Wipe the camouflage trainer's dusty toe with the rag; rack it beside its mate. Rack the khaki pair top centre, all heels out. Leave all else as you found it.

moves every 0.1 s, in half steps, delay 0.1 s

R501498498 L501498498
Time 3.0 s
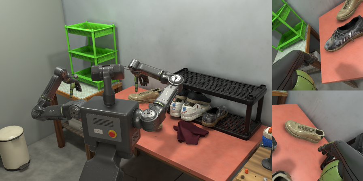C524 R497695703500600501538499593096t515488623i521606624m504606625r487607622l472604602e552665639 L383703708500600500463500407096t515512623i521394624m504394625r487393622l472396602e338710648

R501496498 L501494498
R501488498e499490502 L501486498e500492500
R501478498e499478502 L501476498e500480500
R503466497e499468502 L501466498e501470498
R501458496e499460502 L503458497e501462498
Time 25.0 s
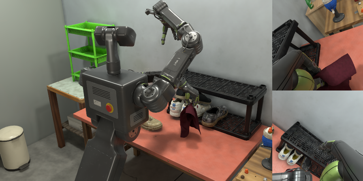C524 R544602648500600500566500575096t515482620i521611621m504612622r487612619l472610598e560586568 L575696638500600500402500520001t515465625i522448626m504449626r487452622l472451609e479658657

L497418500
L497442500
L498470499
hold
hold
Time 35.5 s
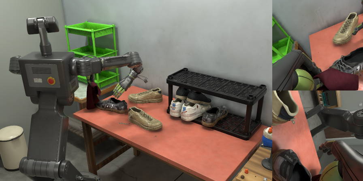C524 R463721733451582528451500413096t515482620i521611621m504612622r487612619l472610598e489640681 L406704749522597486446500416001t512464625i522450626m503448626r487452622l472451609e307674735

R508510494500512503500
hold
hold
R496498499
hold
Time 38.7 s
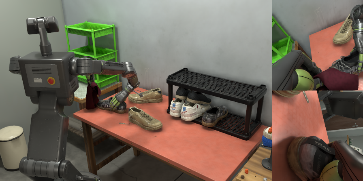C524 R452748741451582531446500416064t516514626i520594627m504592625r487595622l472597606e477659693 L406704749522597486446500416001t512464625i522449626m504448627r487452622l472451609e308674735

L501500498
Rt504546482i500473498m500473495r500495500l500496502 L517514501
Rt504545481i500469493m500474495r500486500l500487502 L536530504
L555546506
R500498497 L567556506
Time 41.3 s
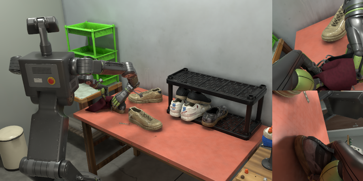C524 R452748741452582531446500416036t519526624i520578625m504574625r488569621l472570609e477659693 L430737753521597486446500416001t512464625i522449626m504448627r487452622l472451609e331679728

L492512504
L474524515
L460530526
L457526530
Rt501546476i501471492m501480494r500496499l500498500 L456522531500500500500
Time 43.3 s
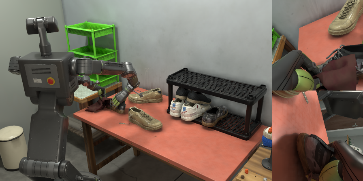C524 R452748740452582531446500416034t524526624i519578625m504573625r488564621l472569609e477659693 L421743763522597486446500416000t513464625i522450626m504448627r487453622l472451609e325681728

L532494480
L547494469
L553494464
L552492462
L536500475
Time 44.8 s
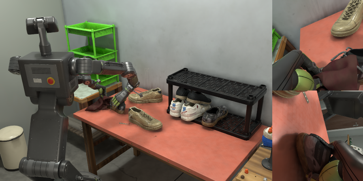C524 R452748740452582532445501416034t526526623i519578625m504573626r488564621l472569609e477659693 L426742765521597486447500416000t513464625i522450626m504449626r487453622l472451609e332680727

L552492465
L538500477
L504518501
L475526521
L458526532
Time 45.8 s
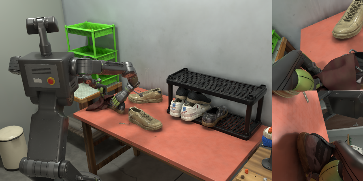C524 R452748741452582532445501417033t526527623i518578625m504573626r488564621l472569609e477658693 L425742768522596486446500416000t513464625i522450626m504449626r487453622l472451609e332680727

L546496473
L552496468
L552494465
L543496470
L524500481
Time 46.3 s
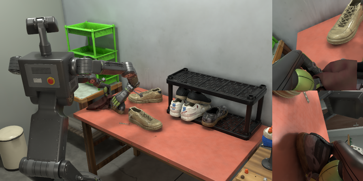C524 R452748740452582532445501416034t527527623i518578625m504573626r488564620l472569609e477659693 L436739763521597486446500416000t512464625i522450626m504449626r487453622l472451609e342679724

hold
hold
L501480493e497490510
L503466487e492478519
L501470483e492480516
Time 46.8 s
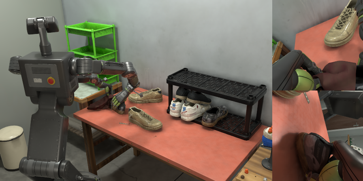C524 R453748740452582532445501416034t527527623i518578625m504573626r488564620l472569609e478658692 L437737762521597486446500416000t512464625i522450626m504448627r487453622l472451609e341676726

L495484478e490488512
L493504484e495494506
L496518492e504500498
L497516497e508502494
Le507502495
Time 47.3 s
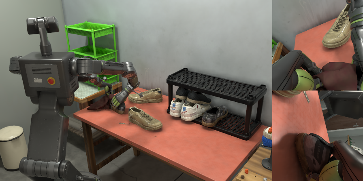C524 R452748740452582532446501416034t526527623i519578625m504573626r488565621l472569609e477658693 L437736759522597486446500416000t512464625i522450626m504448627r487453622l472451609e340675727

L498506496
hold
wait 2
L498508496
L485516506
L468524517
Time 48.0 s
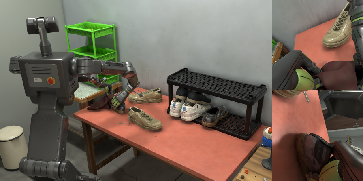C524 R452748740452582532446501416034t526527623i519578625m504573626r488565621l472569609e477659693 L436737760522597486446500416000t512464625i522450626m504448627r487453622l472451609e339675727

L457520524
L454512527
L452512530
L457512527
L486506507
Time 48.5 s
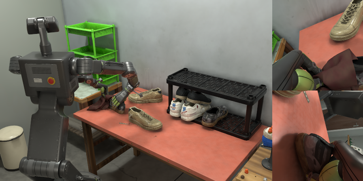C524 R452748741452582532446501416034t525527623i519578625m504573626r488565621l472569609e477658693 L426740767522596486446500416000t512464625i522450626m504448627r487453622l472451609e331677730

L520500485
L540496471
L547498466
L545496465
L540494468
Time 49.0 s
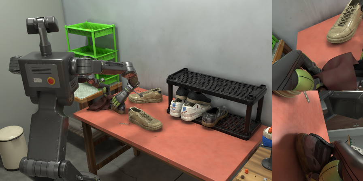C524 R452748740452582532446501416034t525527623i519578625m504573626r488565621l472569609e477658693 L434739762522597486446500416000t512464625i522450626m504448627r487453622l472451609e338677727

L513508487
L485522506
L466526519
L456522528
L448522535
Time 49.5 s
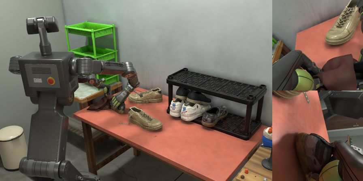C524 R452748740452582532445501416034t526527623i519578625m504573626r488565621l472569609e477658693 L432740764523596486446501416000t512464625i522450626m504448627r487453622l472451609e336677727

L451520534
L480512512
L516502487
L539500472
L547500466
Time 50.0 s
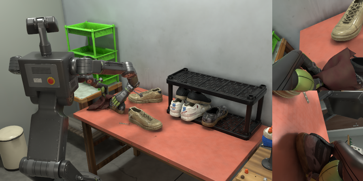C524 R452748740452582532446501416034t526527623i519578625m504573626r488565621l472569609e477659693 L430740767522597486446500416000t512464625i522450626m504448627r487453622l472451609e336677727

L548496464
L542496468
L516510484
L487522503
L470524514
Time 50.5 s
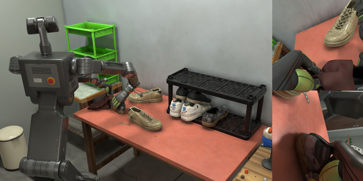C524 R452748740452582532446501416034t526527623i519578625m504573626r488565621l472569609e477659693 L436739763522596486446500416000t511464625i522450626m504448627r487453622l472451609e341677725

L460522524
L453522529
L455520530
L480512512
L512506489
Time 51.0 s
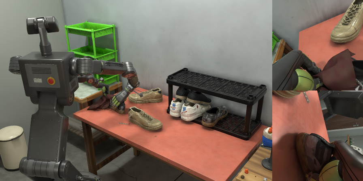C524 R452748741452582532445501416034t526527623i519578625m504573626r488565621l472569609e477658693 L429740769522596486446500416000t511464625i522450626m504448627r487453622l472451609e336678727

L532500474
L540500468
L542498468
L541496469
L525496479
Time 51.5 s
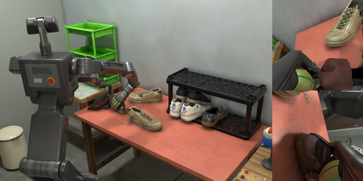C524 R452748740452582532445501416034t526527623i519578625m504573626r488565621l472569609e477658693 L438739764521597486446500416000t511463625i522450626m504448627r487453622l472451609e344677724

L514500483
Lt512449468
hold
hold
L501476493e496484515
L501450486e487470528
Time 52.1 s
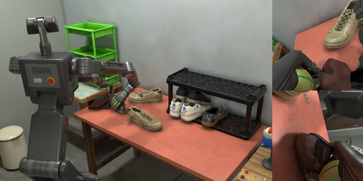C524 R452748740452582532446501416034t526527623i519578625m504573626r488565621l472569609e477658692 L439738763521597486446500416000t510463625i522450626m504447627r487452622l472451609e344675725

L487428481500504500500e468458541
L464418478500510500500e445458548
L435428469500518500500e419478542
L415450458498524499500e402498531
L406466451498526499500e396500523
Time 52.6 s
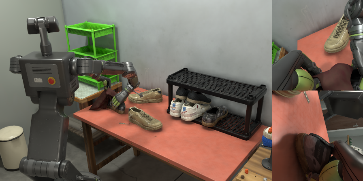C524 R452748741452582532446501416034t526527623i519578625m504573626r488565621l472569609e477658693 L431720757521597485439501421000t511463625i522450626m504447627r487452622l472451609e327669735

L404472449499526502500
L404476449499528502500
L407478452500528500500
L422480459500522500500
L442484470499518502500
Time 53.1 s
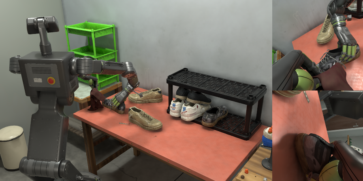C524 R452748741452582532446501416034t525527623i519578625m504574626r488566621l472569609e477659693 L407714744517597481422501437000t511463625i522450626m504447627r487452622l472451609e301667737

L469492484
L488496495
L497498497
hold
hold
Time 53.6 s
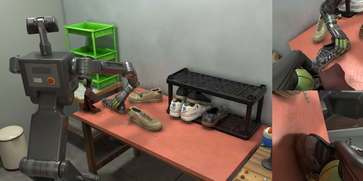C524 R452748741452582532446501416034t525527623i519578625m504574626r488566621l472569609e477659693 L401713741515597479419500442000t511463625i522450626m504447627r487452622l472451609e298665737

hold
hold
hold
hold
hold
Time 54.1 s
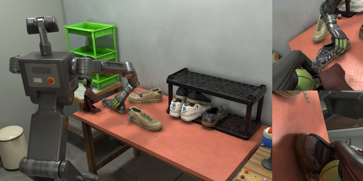C524 R452748741452582532446501416034t525527623i519578625m504574626r488566621l472569609e477659693 L401713741515597479419500442000t511463625i522450626m504447627r487452622l472451609e298665737

hold
hold
hold
hold
hold
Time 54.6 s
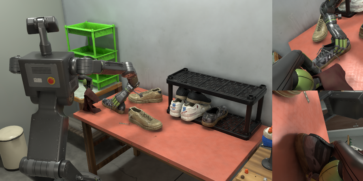C524 R452748741452582532446501416034t525527623i519578625m504574626r488566621l472569609e477659693 L401713741515597479419500442000t511463625i522450626m504447627r487452622l472451609e298665737

hold
hold
hold
hold
hold
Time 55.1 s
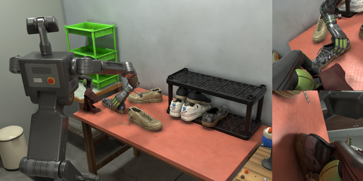C524 R452748741452582532446501416034t525527623i519578625m504574626r488566621l472569609e477659693 L401713741515597479419500442000t511463625i522450626m504447627r487452622l472451609e298665737

hold
hold
L518502510
L542510522501498498500
L567516535501494498500
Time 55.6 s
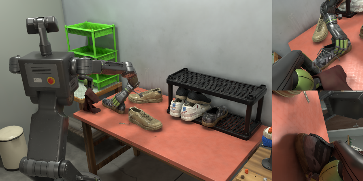C524 R452748740452582532446501416034t525527623i519578625m504574626r488566621l472569609e477659693 L406714743515597479419500441000t511463625i522450626m504447627r487452622l472451609e302666738

L581518541500492500500e586502503
L588518544500492500500e597498499
L588520547501490498500e599500491
L587520546501490498500
L584522543503492500500
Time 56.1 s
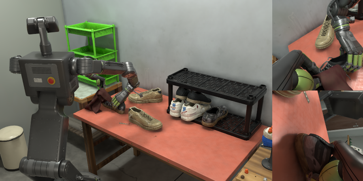C524 R452748741452582532446501416034t525527623i519578625m504574626r488566621l472569609e477658693 L429720756517596480424500435000t511463625i522450626m504447627r487452622l472451609e327666736

L566528534503494500500
L546534523501494498500
L526538516
L514538509
L505538504
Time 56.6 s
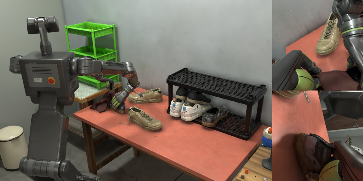C524 R452748740452582532446501416034t525527623i519578625m504574626r488566621l472569609e477658693 L441730762518596481426500432000t511463625i522450626m504447627r487452622l472451609e344669729

L501534498
L498520499
hold
hold
hold
L496500499
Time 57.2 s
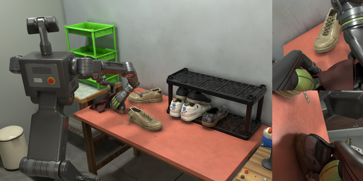C524 R452748740452582531446501416034t525527623i519578625m504574626r488566621l472569609e477659693 L441735762518597481426500432000t511463625i522450626m504447627r487452622l472451609e346671727

L497504497
L489510504
L476516516
L466518529
L464512530
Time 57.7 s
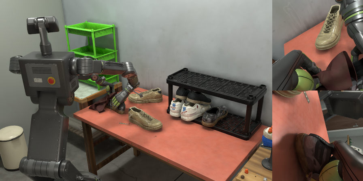C524 R452748741452582531446500416034t525527623i519578625m504573626r488566621l472569609e477659693 L437738766518597481426500432000t511463625i522450626m504447627r487452622l472451609e344672727

L463508529
L463508529
L480504515
L506498489
L528494469
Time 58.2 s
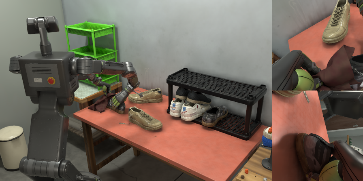C524 R452748741452582531446500416034t525527623i519578625m504573626r488565621l472569609e477659693 L432740771518597481427500432000t511463625i522450626m504447627r487452622l472451609e342673728

L536494463
L536492463
L533490463
L520500475
L496516499
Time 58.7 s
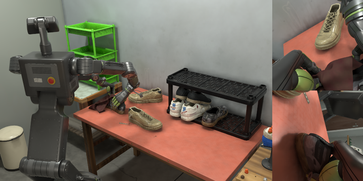C524 R452748740452582531446500416034t525527623i519578625m504573626r488565621l472569609e477659693 L441739764517597481427500432000t510463625i522450626m504447627r487452622l472451609e348672725

L479522516
L468522526
L461520528
L459516528
L473510517
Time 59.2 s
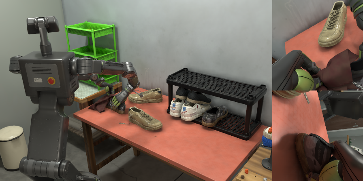C524 R452748740452582531446500416034t525527623i519578625m504573626r488565621l472569609e477659693 L435741770518596481426501432000t511462625i522450626m504447627r487452622l472451609e346673725

L498502493
R496498499 L520498475
L531496466
L532496464
L529494465
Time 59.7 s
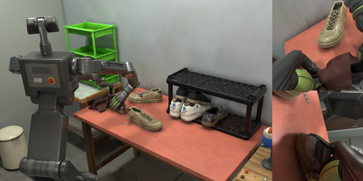C524 R452748740452582531446500416034t525527623i519578625m504573626r488565621l472569609e477659693 L440741767518597481427500432000t511462625i522450626m504447627r487452622l472451609e350672723

L516502474
L493518496
L476524514
L464524525
L459518528
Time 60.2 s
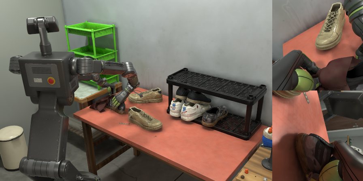C524 R452748740452582531446500416034t525527623i519578625m504573626r488565621l472569609e477659693 L439742768518596481426501432000t511462624i522449626m504446628r487452622l472451609e352672722

L457514527
L474508512
L500500490
L522496474
L530496467
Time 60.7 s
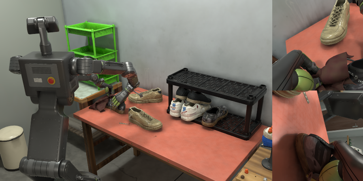C524 R452748740451582531446500416034t525527623i519578625m504573626r488565621l472569609e477659693 L437743771518597481427500432000t511462624i522450626m504446628r487452622l472451609e352672722

L528496466
L515498476500500500500
L503500484e506492502
L501500486
hold
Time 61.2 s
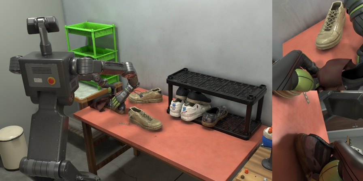C524 R452748740451582531446500416034t525527623i519578625m504573626r488566621l472569609e477659693 L442743767518597482427501432000t510462624i522450626m504446628r487452622l472451609e355670721

L504500483e507492498
hold
L500500487e507490501
L501498486
L501498486
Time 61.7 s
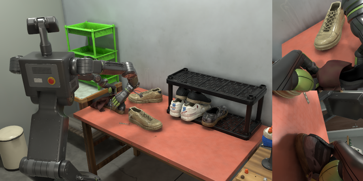C524 R452748740451582531446500416034t525527623i519578625m504573626r488566621l472569609e477659693 L443742766518597482427501432000t510461624i522450626m504446628r487452622l472451609e356668722

hold
hold
hold
L489476491
L480454483e448486548
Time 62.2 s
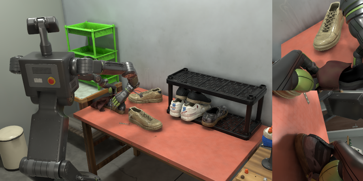C524 R452748740451582531447500415034t524527624i519578625m504574626r488566621l472569609e477659693 L443741765518597481427501432000t510462624i522450626m504446628r487452622l472451609e354667724

L471432479e430484553
L465414479498498499500e429476551
L459406484
L450412485499500502500
L435424488
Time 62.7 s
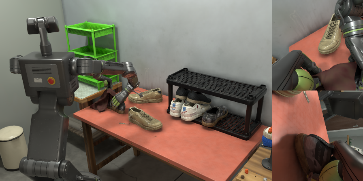C524 R452748741452582531446500416034t524527624i519578625m504573626r488566621l472569609e477659693 L434720761518597482427501431000t510462624i522450626m504446628r487452622l472451609e334660737

L421432495
L415444499
L413452501497500500500
L428464500e434474510
L448472501
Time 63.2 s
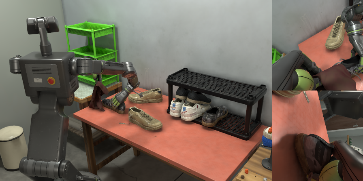C524 R452748740452582531446500416034t524527624i519578625m504573626r488566621l472569609e477659693 L414706761518597482428501431000t510462624i522450626m504446628r487452622l472451609e312652743

L473484498
hold
hold
hold
hold
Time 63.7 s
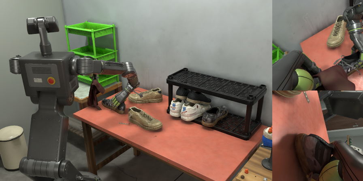C524 R452748740452582531446500416034t524527624i519578625m504573626r488566621l472569609e477659693 L411704761518597481427500431000t510462625i522450626m504446628r487452622l472451609e308651743

hold
hold
hold
hold
hold
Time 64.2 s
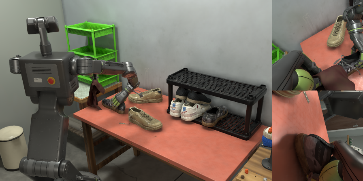C524 R452748740452582531446500416034t524527624i519578625m504573626r488566621l472569609e477659693 L411704761518596481427500431000t510462625i522450626m504446628r487452622l472451609e308651743

L497498497
hold
hold
hold
hold
hold
